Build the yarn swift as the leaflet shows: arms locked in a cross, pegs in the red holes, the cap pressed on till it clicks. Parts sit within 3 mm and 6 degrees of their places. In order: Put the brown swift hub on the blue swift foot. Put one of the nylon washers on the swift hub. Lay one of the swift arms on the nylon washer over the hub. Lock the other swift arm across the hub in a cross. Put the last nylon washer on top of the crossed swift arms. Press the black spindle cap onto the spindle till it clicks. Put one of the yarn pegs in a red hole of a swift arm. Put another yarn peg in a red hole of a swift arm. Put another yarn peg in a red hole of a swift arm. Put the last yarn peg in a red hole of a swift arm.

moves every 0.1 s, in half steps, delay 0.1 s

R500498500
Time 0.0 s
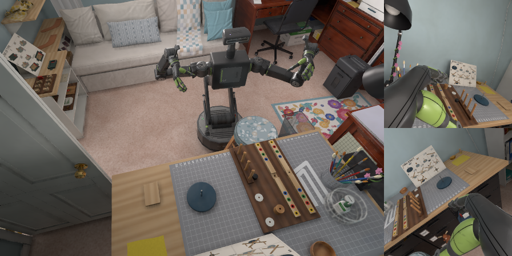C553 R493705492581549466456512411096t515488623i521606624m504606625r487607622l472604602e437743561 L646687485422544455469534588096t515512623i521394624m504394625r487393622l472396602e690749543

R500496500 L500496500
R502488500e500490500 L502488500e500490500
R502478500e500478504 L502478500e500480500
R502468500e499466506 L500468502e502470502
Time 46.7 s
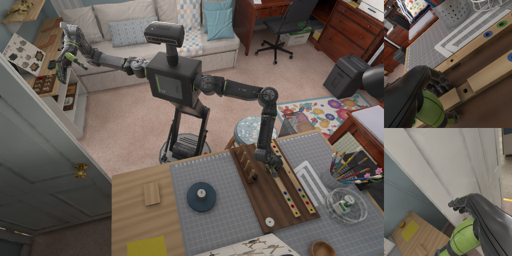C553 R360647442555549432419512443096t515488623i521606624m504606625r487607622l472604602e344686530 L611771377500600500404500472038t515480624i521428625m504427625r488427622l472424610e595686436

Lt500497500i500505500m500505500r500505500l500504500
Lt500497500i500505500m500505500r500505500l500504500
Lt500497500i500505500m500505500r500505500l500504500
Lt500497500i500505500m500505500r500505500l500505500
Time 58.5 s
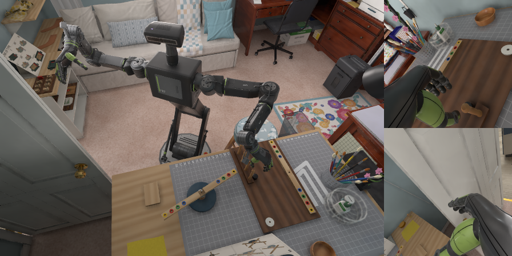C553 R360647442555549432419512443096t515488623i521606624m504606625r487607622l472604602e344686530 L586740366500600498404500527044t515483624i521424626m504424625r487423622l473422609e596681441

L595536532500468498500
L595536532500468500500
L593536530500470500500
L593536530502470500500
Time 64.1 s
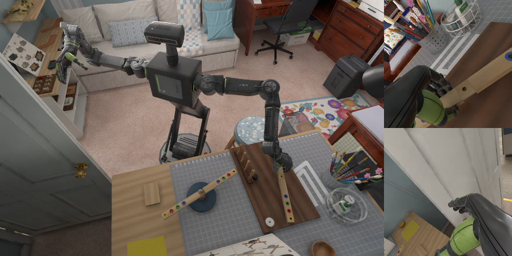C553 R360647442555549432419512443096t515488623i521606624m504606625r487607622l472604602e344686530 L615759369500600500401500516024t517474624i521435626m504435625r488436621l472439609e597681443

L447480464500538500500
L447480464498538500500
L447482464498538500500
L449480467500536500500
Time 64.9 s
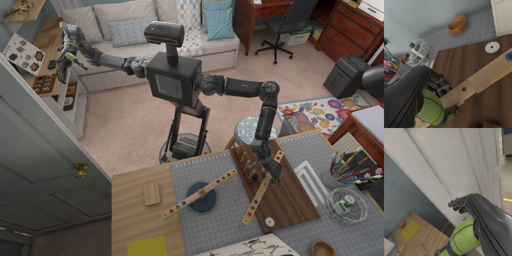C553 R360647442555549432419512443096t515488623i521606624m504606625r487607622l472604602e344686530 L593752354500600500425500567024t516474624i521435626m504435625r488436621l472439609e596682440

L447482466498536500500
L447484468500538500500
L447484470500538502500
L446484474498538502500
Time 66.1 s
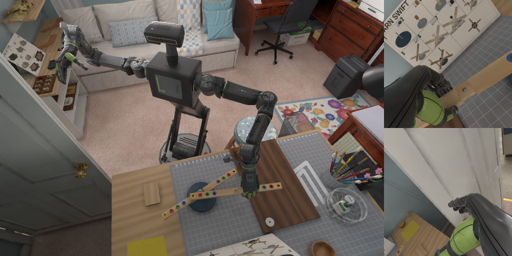C553 R360647442555549432419512443096t515488623i521606624m504606625r487607622l472604602e344686530 L558746337500600500496500600024t515474624i521435626m504435625r487435621l472439609e592689430

L437496490500538502500
L437496490500536502500
L437498492500536500500
L437498492500538500500
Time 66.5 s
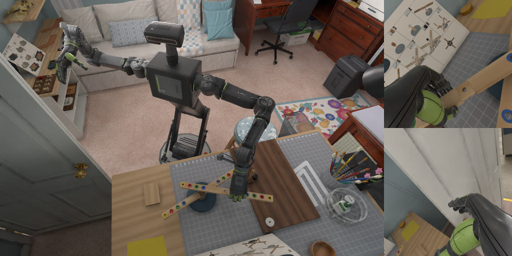C553 R360647442555549432419512443096t515488623i521606624m504606625r487607622l472604602e344686530 L543746334500600500527500596024t515474624i521435626m504435625r487435621l472439609e588693423

L437496490500538502500
L437496490500536502500
L437496492500536500500
L437498492500538500500
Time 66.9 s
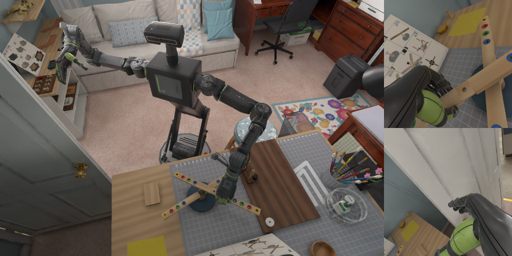C553 R360647442555549432419512443096t515488623i521606624m504606625r487607622l472604602e344686530 L531746332499600500550500587024t515474624i521435626m504435625r487435621l472439609e585696417

L437498492500538500500e466512462
L437496492500536502500
L439496492500536502500
L441498492500536500500
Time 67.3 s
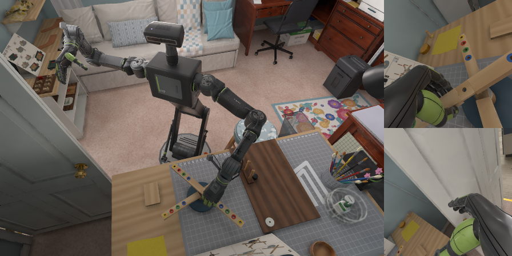C553 R360647442555549432419512443096t515488623i521606624m504606625r487607622l472604602e344685530 L517746330499600501572500570024t515474624i521435626m504435625r487435621l472439609e577699409

L444496492498534500500
L456496494500526500500
L472496497500516500500
L486496501500508502500
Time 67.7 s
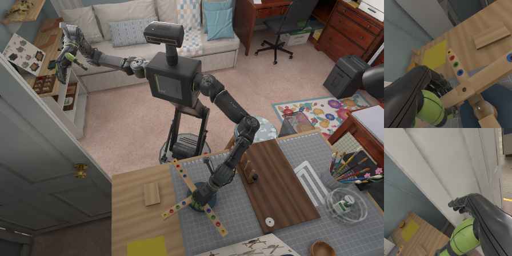C553 R360647442555549432419512443096t515488623i521606624m504606625r487607622l472604602e344685531 L506746327500600500586500551024t515474624i521435626m504435625r487435621l472439609e567703401

hold
L502498502500500500500
hold
L504498502
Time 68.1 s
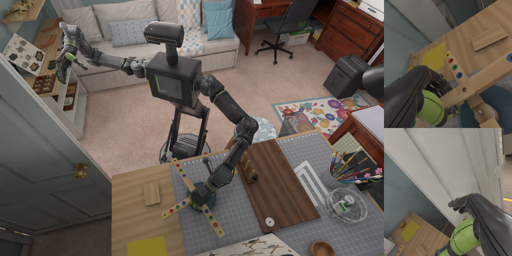C553 R360647442555549432419512443096t515488623i521606624m504606625r487607622l472604602e344685531 L505746327499600500587501550024t515474624i521435626m504435625r487435621l472439609e566703401

L521502510502500502500
L538508520504498504500
L544512523505498507500
L538510520506500505500t501468488m500510496
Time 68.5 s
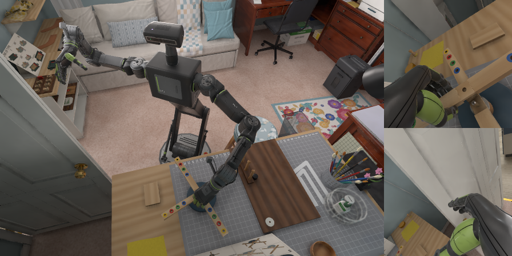C553 R360647442555549432419512443096t515488623i521606624m504606625r487607622l472604602e344685531 L510747330497600502586501551024t515474624i521435626m504435625r487435621l472439609e570703403

L523510512504500502500
L508512505
L500514500
L498510500
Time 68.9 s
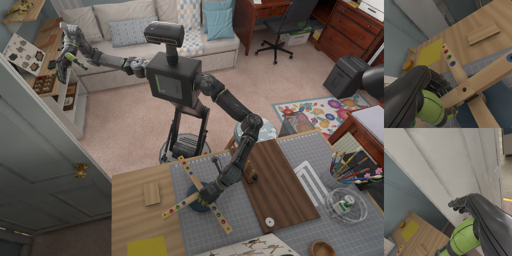C553 R360647442555549432419512443096t515488623i521606624m504606625r487607622l472604602e344685531 L514750332496600504586502551024t515474624i521435626m503435625r487435621l472439609e573703406

L500504502
hold
hold
L502498502
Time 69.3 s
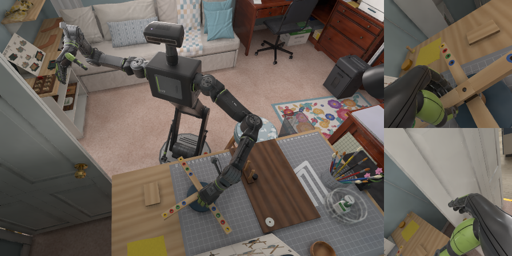C553 R360647442555549432419512443096t515488623i521606624m504606625r487607622l472604602e344685531 L514752332496600504586502551024t515474624i521435626m503435625r487435621l472439609e573704406

hold
hold
L502496502
L504496502
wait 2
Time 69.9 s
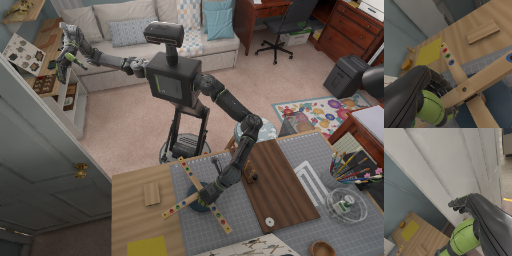C553 R360647442555549432419512443096t515488623i521606624m504606625r487607622l472604602e344685531 L514752332496600504586502551024t515474624i521435626m503435625r487435621l472439609e573704406

hold
L502500502498500500500
hold
L500502502496500500500
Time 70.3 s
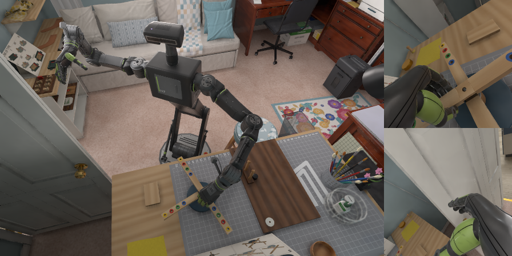C553 R360647442555549432419512443096t515488623i521606624m504606625r487607622l472604602e344685531 L514752332496600503586502551024t515474624i521435626m503435625r487435621l472439609e573704406

L500504502
L502506502496500498500
L500504502
L500504502
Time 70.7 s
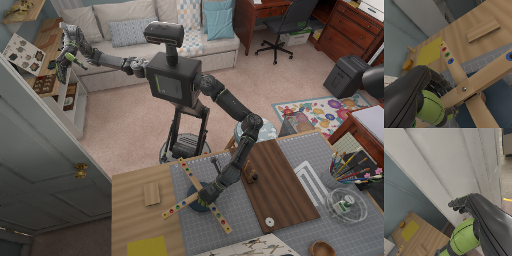C553 R360647442555549432419512443096t515488623i521606624m504606625r487607622l472604602e344685531 L514754332497600500586502551024t515474624i521435626m503435625r487435621l472439609e574704407

L500504502
L500504502
L498502502
L500500504498500500500
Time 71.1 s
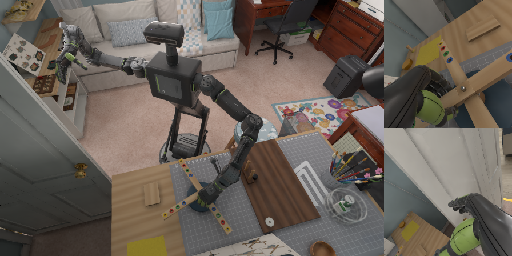C553 R360647442555549432419512443096t515488623i521606624m504606625r487607622l472604602e344685530 L514755332497600500586502551024t515474624i521435626m503435625r487435621l472439609e574705407

L503498506
L506498505
L506498503
L506498499
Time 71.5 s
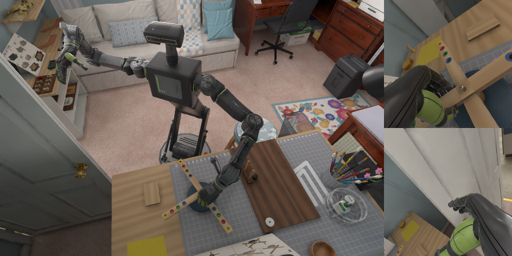C553 R360647442555549432419512443096t515488623i521606624m504606625r487607622l472604602e344685531 L514755332497600499586503551024t516474624i521435626m503435625r487435621l472439609e574705407

L504498496
L500498496t499468488i499521492
L498498496
L498498496502500502500
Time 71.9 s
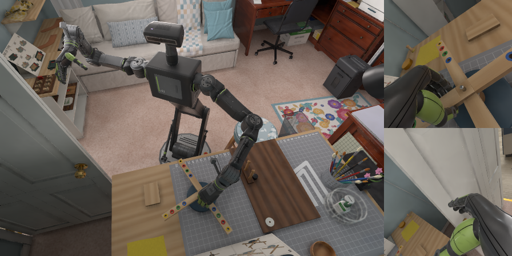C553 R360647442555549432419512443096t515488623i521606624m504606625r487607622l472604602e344685531 L514756332497600500586502551024t515474624i521435625m503435625r487436621l472439609e573705407

L498500498
L500500500502500502500
L504500502
L504500502502500502500
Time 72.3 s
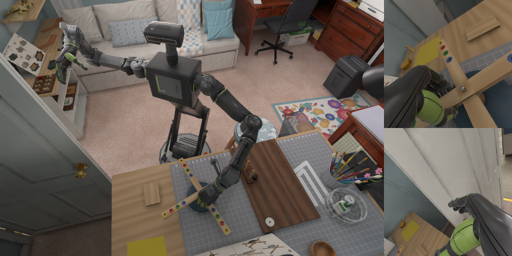C553 R360647442555549432419512443096t515488623i521606624m504606625r487607622l472604602e344686530 L514756332496600502586503551024t515474624i521435625m503435625r487435621l472439609e573705406

L504500502
L504498502502500500500
hold
hold
